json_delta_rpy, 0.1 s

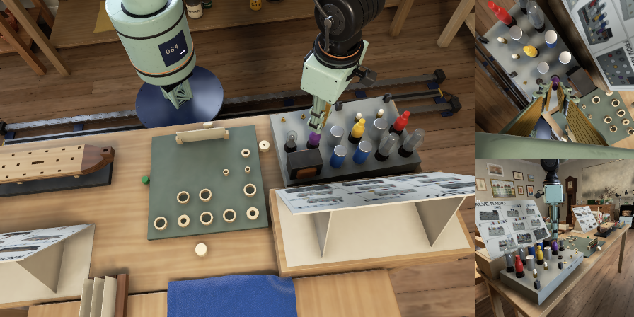R 871 -19 179, 0 0 -100, 18 -98 0, 14. Base. Camera 1109 -458 880, -39 27 -88, 68 73 -8

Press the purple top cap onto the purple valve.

{"arm": {"position": {"x": 0.3, "y": -0.4, "z": -1.5}, "grip": 0.00}}
